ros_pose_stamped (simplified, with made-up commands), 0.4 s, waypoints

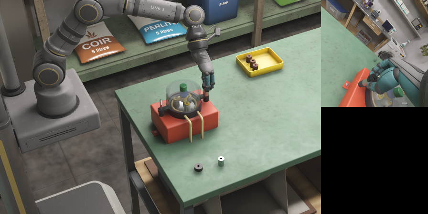R 483 -288 131, 0 0 -100, -20 -98 0, 16, tips 11 25 104, 20 52 105, 5 55 105. Base. Camera -146 -1448 1173, 29 70 -65, 91 -41 -5
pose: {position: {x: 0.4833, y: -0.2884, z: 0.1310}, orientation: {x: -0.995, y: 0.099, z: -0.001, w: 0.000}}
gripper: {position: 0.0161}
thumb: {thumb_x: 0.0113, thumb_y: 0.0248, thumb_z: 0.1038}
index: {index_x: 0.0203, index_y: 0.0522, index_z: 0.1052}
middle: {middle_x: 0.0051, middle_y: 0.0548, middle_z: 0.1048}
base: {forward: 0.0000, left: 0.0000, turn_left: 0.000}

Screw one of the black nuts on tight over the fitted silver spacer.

pose: {position: {x: 0.4819, y: -0.2875, z: 0.1306}, orientation: {x: -0.987, y: 0.159, z: 0.002, w: 0.001}}
gripper: {position: 0.0014}
thumb: {thumb_x: 0.0205, thumb_y: 0.0509, thumb_z: 0.0927}
index: {index_x: 0.0175, index_y: 0.0395, index_z: 0.1004}
middle: {middle_x: 0.0045, middle_y: 0.0404, middle_z: 0.0983}
